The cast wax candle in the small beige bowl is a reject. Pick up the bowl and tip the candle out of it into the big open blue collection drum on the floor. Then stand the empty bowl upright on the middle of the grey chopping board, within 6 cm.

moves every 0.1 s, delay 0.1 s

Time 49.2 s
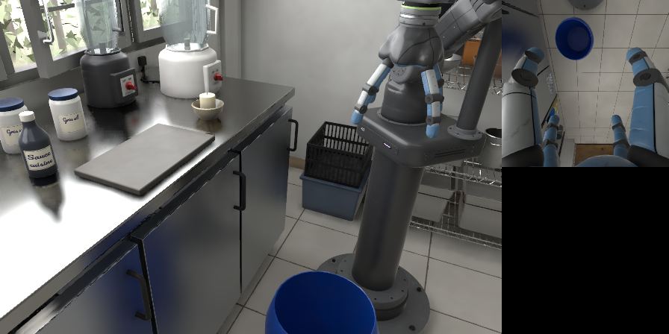C530 R567565411500600500532500405150t500414647i586500647m500586647r414500647e631520473

hold
R494500507500501500500t500506500i494500500m500494500r506500500
R486501518499503500500t500511500i489500500m500489500r511500500
R474501533498506501500t500508502i489500503m500489503r511500503
R464502546498508501500t500499499i500500499m500500499r500500499
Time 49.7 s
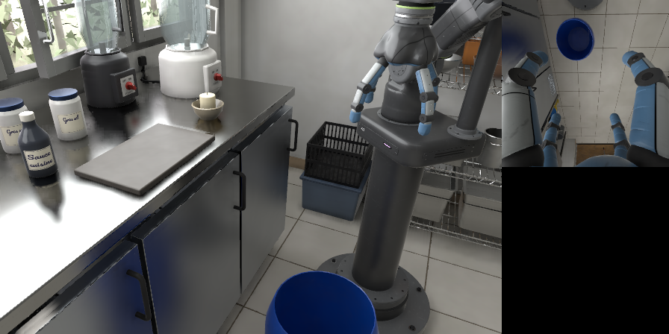C530 R564565414500600500531500405139t500422647i577500647m500577647r423500647e631519473

R457503554498509502500t500500499i499500499m500499499r501500499
R454503559498510502500
R453503560497510502500t500504500
R453504561497511502500t500511502i485500502m500485502r515500502
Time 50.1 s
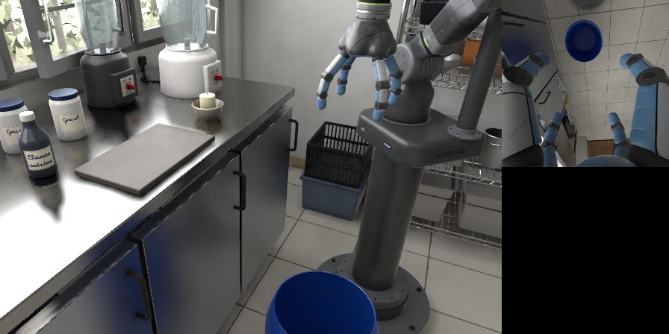C530 R551566430498600497521497402136t500423646i575500647m500575647r425500647e631515477

R453504561498511502500t500501500i499500500m500499500r501500500
R453505561498511502500i502500500m500502500r498500500
R453505561498511502500
R453505561498511503500i504500499m500504499r496500499
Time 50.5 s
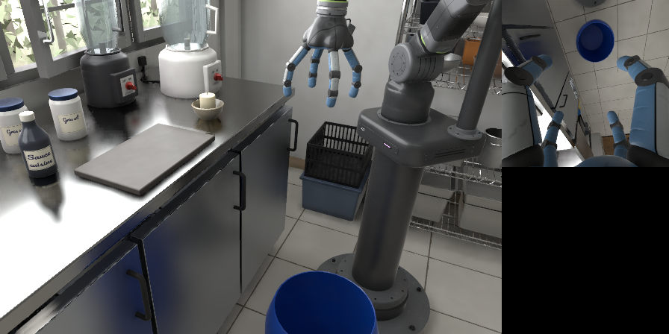C530 R536567449496600494509495401131t500426647i573500647m500573647r427500647e626511481

R454505561498511503500
R454506562498512503500
R454506562498512503500
R454507561498512503500
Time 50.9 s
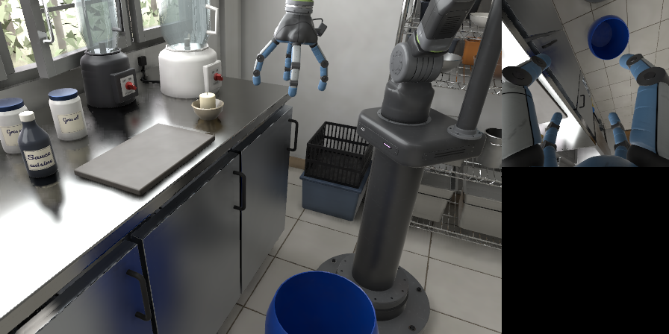C530 R521569469492599492497492400134t500425647i575500647m500575647r425500647e618510482

R454507561498512503500e463499510
R454508561498512503500
R454508562498513504500
R455510561498513504500
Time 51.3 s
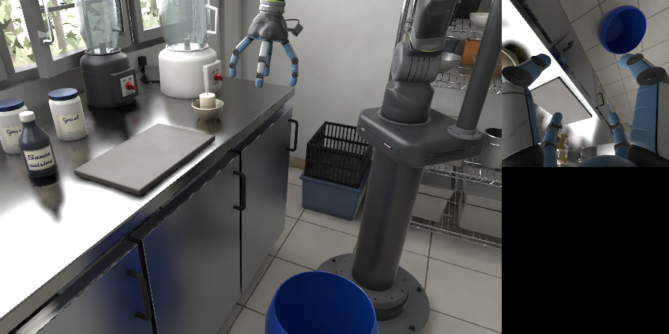C530 R506571488488599491484489402134t500425647i575500647m500575647r425500647e606510485

R455511561498514504500
R455512561498515505500
R456514561498516505500
R456515561498517505500
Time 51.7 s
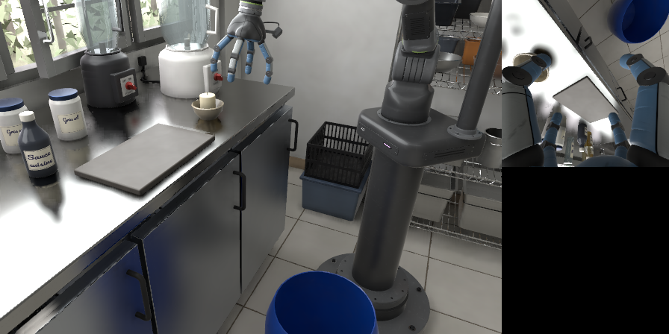C530 R492575508483598491470486406134t500425647i575500647m500575647r425500647e593512489

R456518560498518506500
R457522559498520506500
R461526554498522507500
R466530548499524508500
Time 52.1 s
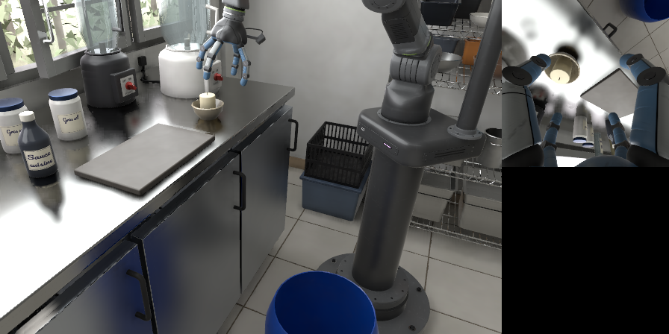C530 R477581526476597493452482414134t500425647i575500647m500575647r425500647e579518494

R474530536499523508500
R483528524500520507500
R491521513500515505500
hold
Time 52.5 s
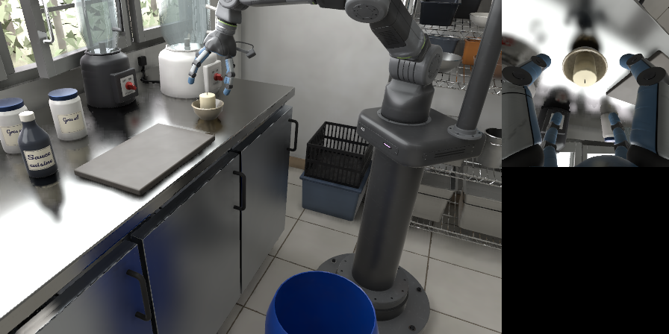C530 R469590538467595499435477428134t500425646i575500647m500575647r425500647e570524496

hold
hold
hold
R497512497500500501500t500506500i497500500m500497500r503500500
R494524495t500508500i491500500m500491500r509500500
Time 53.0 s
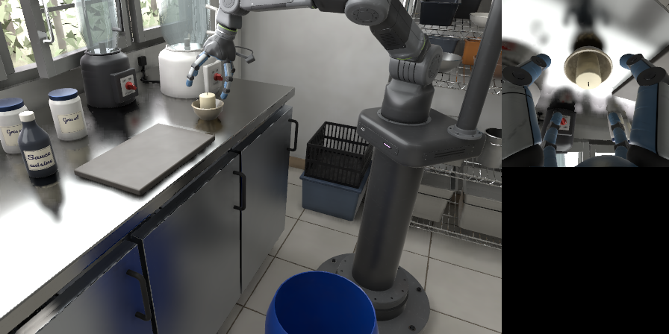C530 R469592539466594501431476431134t500425646i575500647m500575647r425500647e570525494

R494535494500500502500t500506500i490500500m500490500r510500500
R495538496i495500500m500495500r505500500
R498537498i496500500m500496500r504500500
R499533499
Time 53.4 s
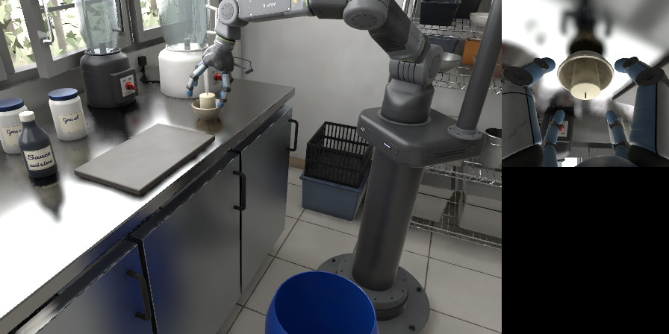C530 R467600537464593501432475431119t500432647i566500647m500566647r434500647e569528493

R500527500t500502500
R500521500
R500513500t500504500i493500500m500493500r507500500
R500507500t500502500i499500500m500499500r501500500
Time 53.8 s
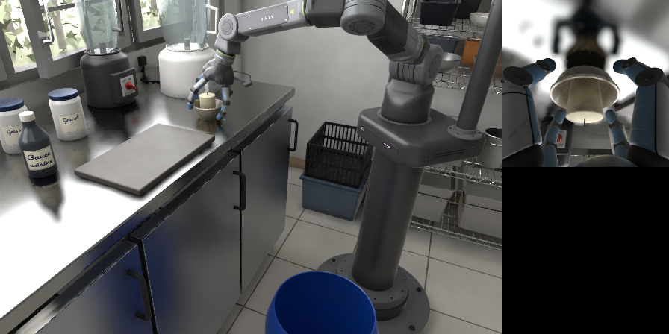C530 R467610537464593501432474431115t500433647i564500647m500564647r436500647e567531492

Rt500503500i496500500m500496500r504500500
Rt500501500i503500500m500503500r497500500
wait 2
Rt500506500i495500500m500495500r505500500
Rt500507500m500495500r505500500
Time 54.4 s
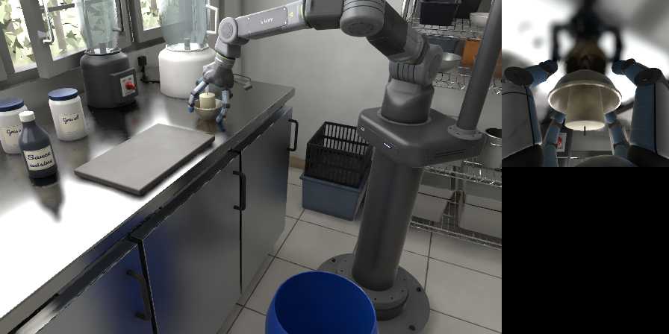C530 R467611537464593501432475431112t500436646i562500647m500563647r437500647e566532492

Rm500495500r505500500
Ri495500500m500495500r505500500
Ri495500500m500495500r505500500
Rt500501500i495500500m500495500r505500500
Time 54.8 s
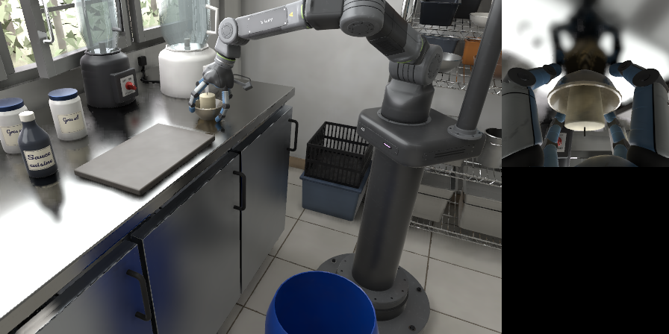C530 R467612537464593501432474432100t500442646i557500647m500558647r442500647e566532492

Rt500502500i495500500m500495500r505500500
Rt500505500i495500500m500495500r505500500
Rt500505500i495500500m500495500r505500500
Rt500505500i495500500m500495500r501500500
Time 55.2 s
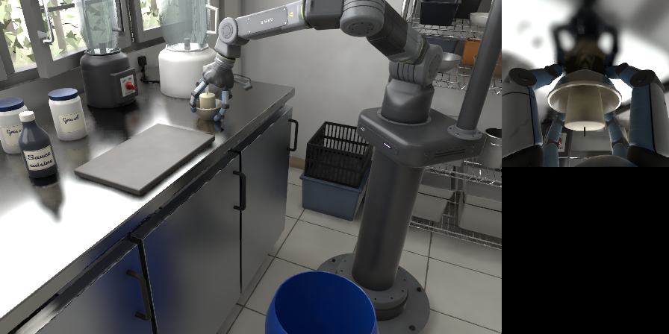C530 R467612537464593501432474431092t500445646i551500647m500552647r447500647e566532492

Rt500505500i495500500m500499500r499500500
Rt500505500i495500500m500501500r499500500
Rt500505500i499500500m500501500
Rt500501500i499500500m500499500r501500500
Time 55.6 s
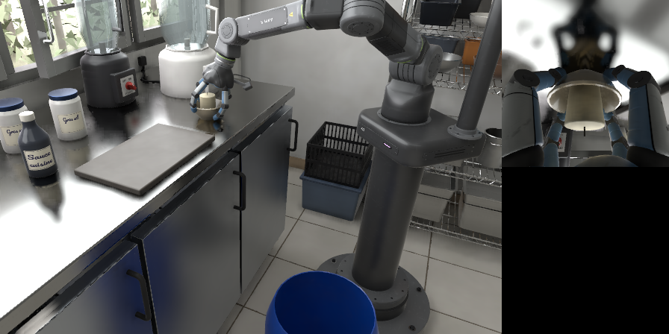C530 R467612537464593501432474432084t500452647i547500647m500551647r447500647e566532492

Rt500504499i492500499m500492499r508500499
Rt500508499i485500497m500485498r514500498
Rt500511498i482500496m500482497r518500497
Rt500511498r516500498
R500496500
R500491499
R502481496
R505471492
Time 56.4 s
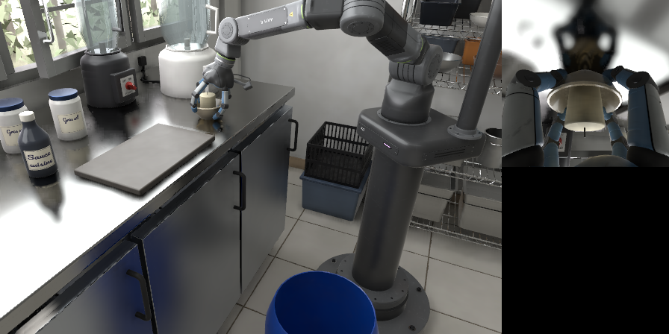C530 R467611537464593501432474432079t500453646i545500646m500549646r450500646e567532492

R511462483
R519457471500502500500
R527459459500503500500
R534466451500504500500
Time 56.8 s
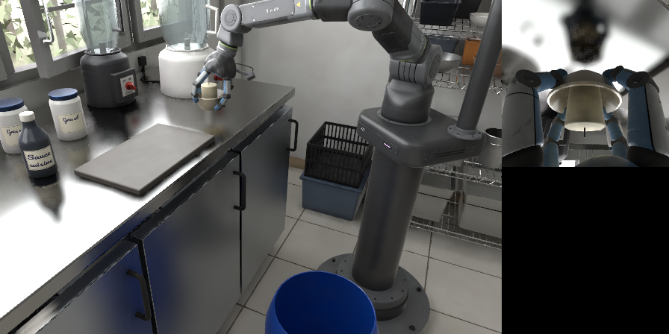C530 R469601533464593501432474432079t500453646i545500646m500549646r450500646e572527490

R538477446500504500500
R541487443500504500500
R542497442500504499500
R543504443500504499500
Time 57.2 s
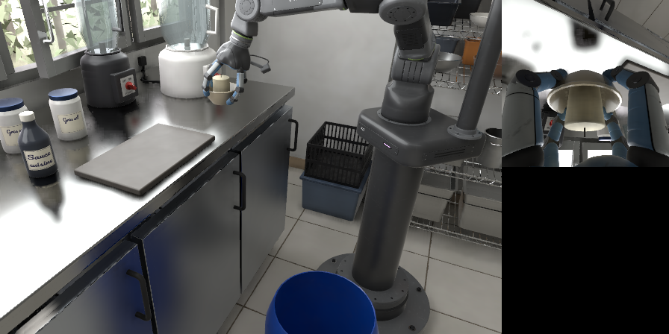C530 R481592516463593503429474435079t500453646i545500646m500549646r450500646e588523480

R544510444500504499500
R544514445500503500500
R544518445500503500500
R543522446500503500500
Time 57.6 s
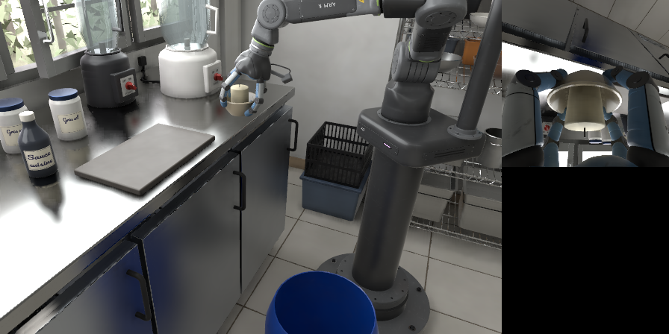C530 R494594498464593504426474438079t500453646i545500646m500549646r450500646e604524472

R543526448
R543528449500503500500
R543530450500503499500
R543532451500503497500
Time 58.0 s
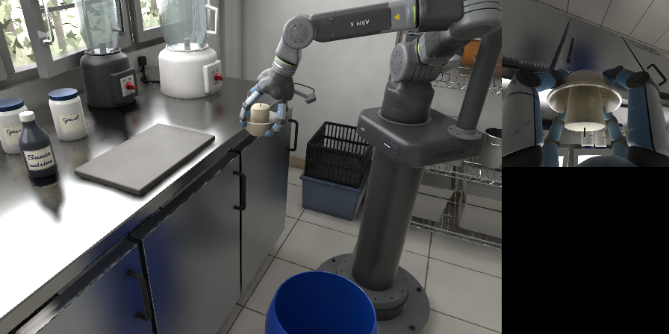C530 R508602482464593506424474440079t500453646i545500646m500549646r450500646e620529465

R542534453499502494500
R541536454498502491500i484499496m501484497
R541537454498502489500
R541538455498503488500
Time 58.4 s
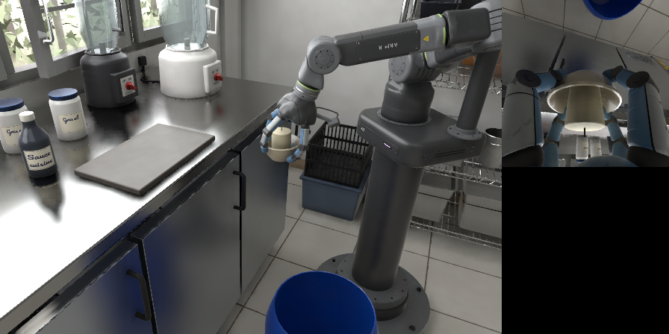C530 R521613466468595506421477443079t500453646i545500646m500549646r450500646e631536462

R541539456497503487500
R540540457497503486500
R540540457496503485500
R540540459496503485500
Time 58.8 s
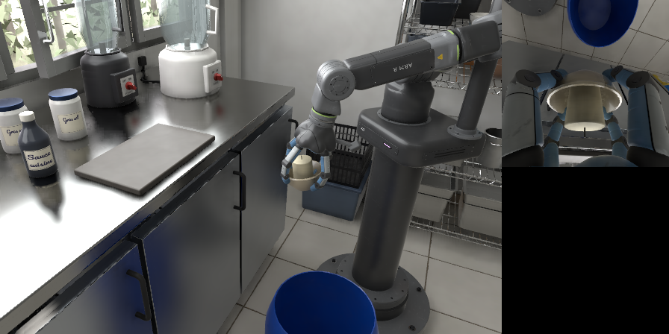C530 R534625452481598504417487446079t500453646i545500646m501548646r450500646e634540460

R541541459496503484500
R542541460496502483500
R540537463496502484500
R536531468496502486500
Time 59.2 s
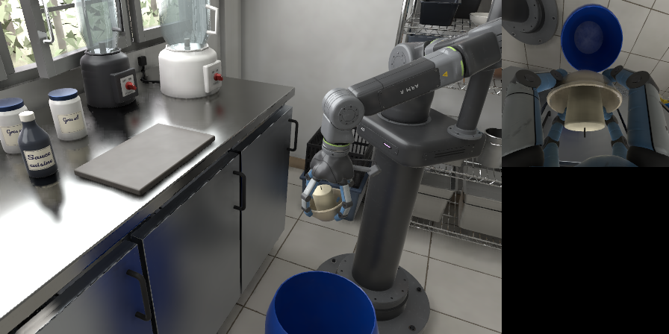C530 R548639439499600501414499449079t500453646i545500646m501548646r450500646e632544458

R528521477497501489500
R517512487
hold
R503501498
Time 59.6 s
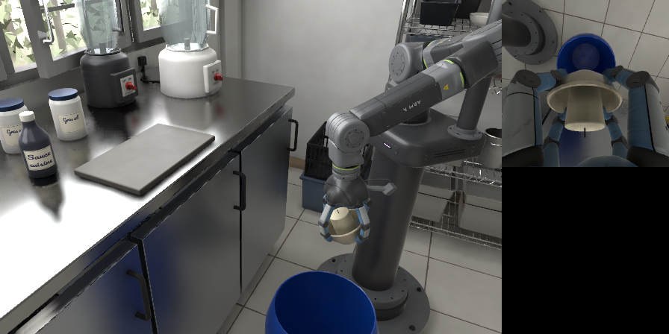C530 R558647430512599497414509450079t500453646i545500646m501548646r450500646e630547457

hold
hold
R503502498498502496500
R505505496497504491500
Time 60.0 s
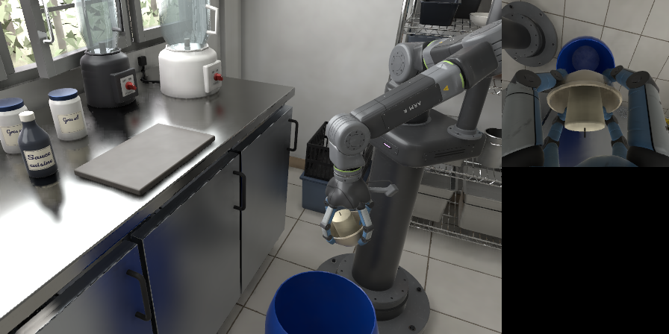C530 R559648429513599497414509450079t500453646i545500646m501548646r450500646e630547457

R508508493495507485500
R509510492494508481500
R510512492493508479500m500484497r515499497
R510512492492508478500
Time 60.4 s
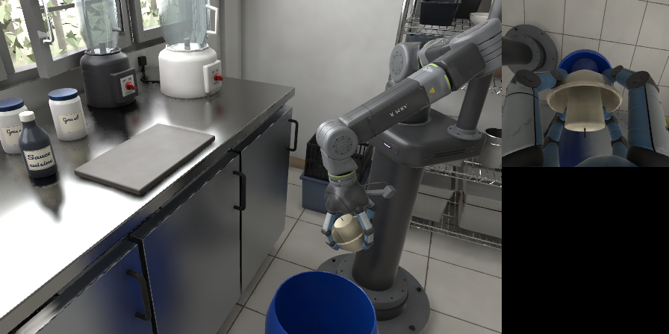C530 R562650427528596490413521455079t500453646i545500646m501548646r450500646e623547457

R509512493491507478500
R509512493490507478500
R508513494490506478500
R508513494490506478500
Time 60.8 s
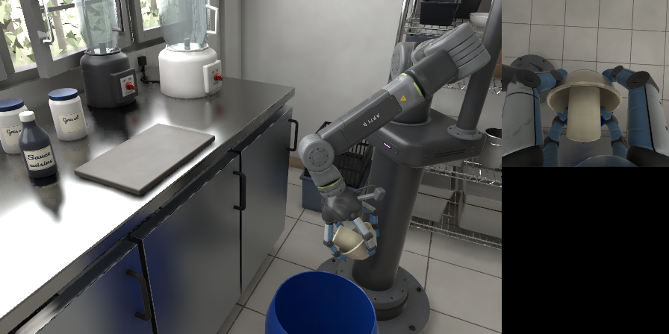C530 R565654424548585479417537459079t500453646i545500646m500548646r450500646e611549457

R506514495489505478500
R506514496489505478500
R505514496489505478500
R505514496489504478500
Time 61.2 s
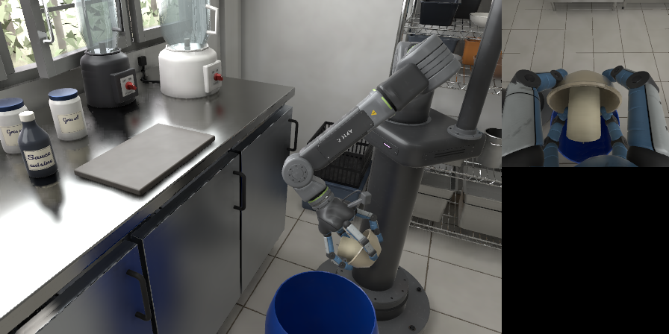C530 R568658422565568467425552459079t500453646i545500646m500548646r450500646e597556458

R504514497488504479500
R503515498488503479500
R502515499488503479500
R501515499488502479500
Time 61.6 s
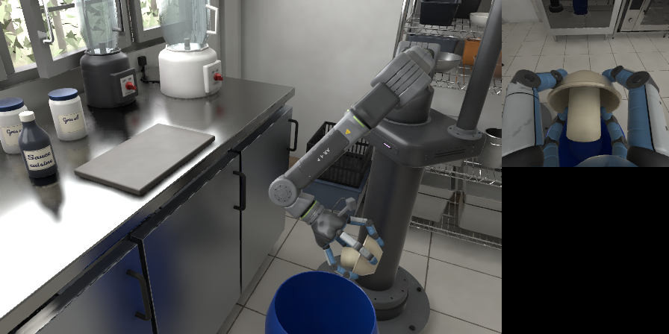C530 R570662421578546457437563454079t500453646i545500646m500548646r450500646e585566462

R501513500488501480500
R500511500490501483500e472539522
R500507500493501488500e480525517
hold
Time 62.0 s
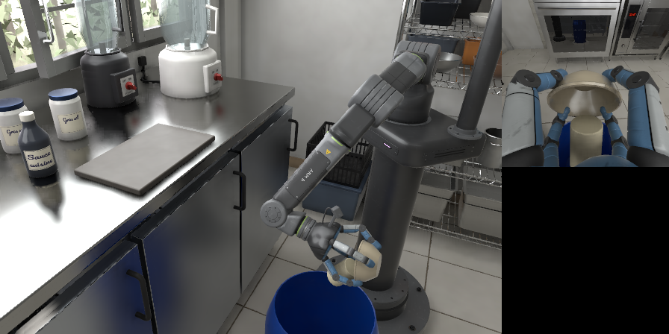C530 R571666421584523452451569447079t500453646i545500646m500548646r450500646e575580468

hold
hold
hold
hold
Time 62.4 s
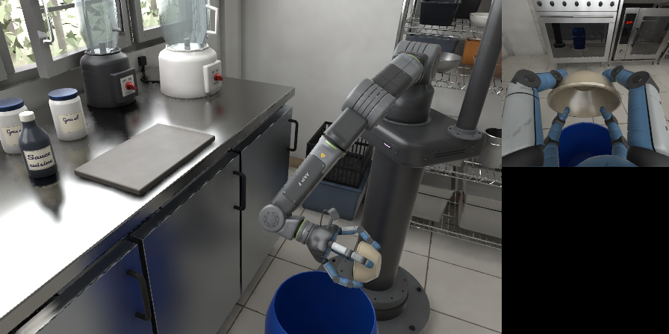C530 R571666421585519451453569446079t500453646i545500646m500548646r450500646e572584471

hold
hold
R490490504501499502500e492489505
R480480507502498504500e489479507
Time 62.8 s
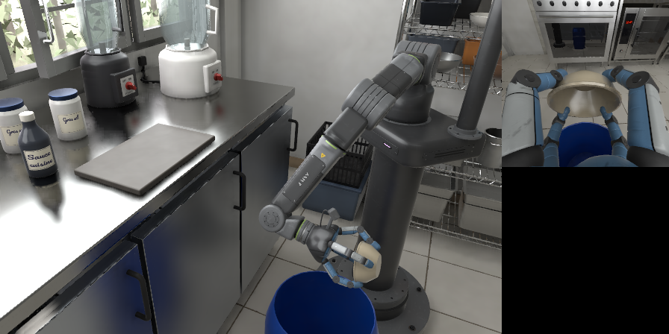C530 R570666421585519451453569446079t500453646i545500646m500548646r450500646e572584471

R469467511505495510500
R463460513508493515500
R460456514509491519500
R459456514510490520500
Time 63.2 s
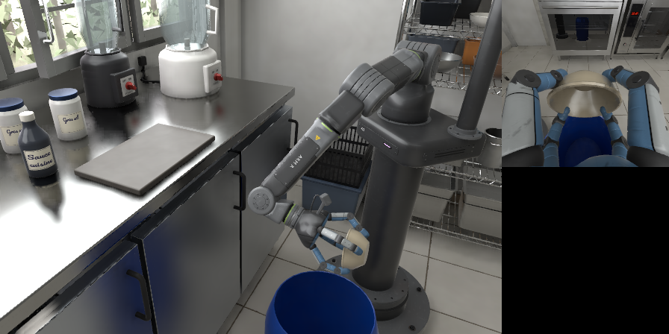C530 R561657424584531456448567447079t500453646i545500646m500548646r450500646e570575472

R459455515510489521500
R458455515509489522500
R456454516509489523500
R455453517508489523500
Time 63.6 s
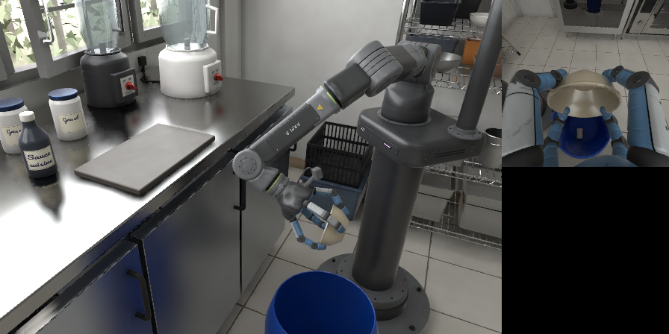C530 R548644429578554470439559447079t500453646i545500646m500548646r450500646e572562471

R453452518507489523500
R451452519506489523500
R450453519506489523500
R448453520505490523500
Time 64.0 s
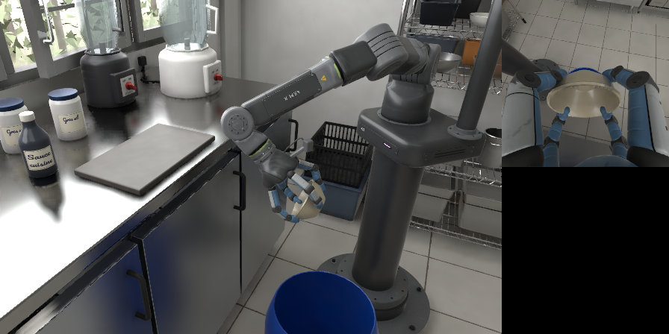C530 R532629436565575484432547443079t500453646i545500646m500548646r450500646e574553472

R447453521505490523500
R445454522504490524500
R444456523503489524500
R443458524502489523500
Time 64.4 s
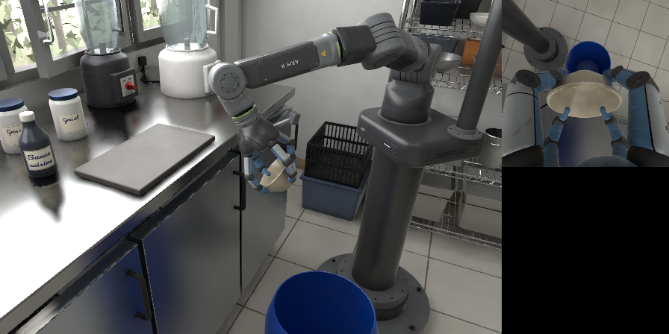C530 R515615442545589494429532437079t500453646i545500646m500548646r450500646e573547475

R442460525501489523500
R441462526501490523500
R440465526500490523500
R439468527500490523500
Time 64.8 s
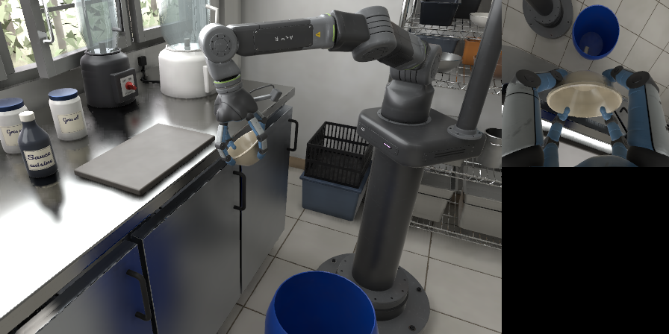C530 R495603451521598499431514429079t500453646i545500646m500548646r450500646e570544480

R437472527499490523500
R435476528498489523500
R434483528497489524500
R433490529497489524500
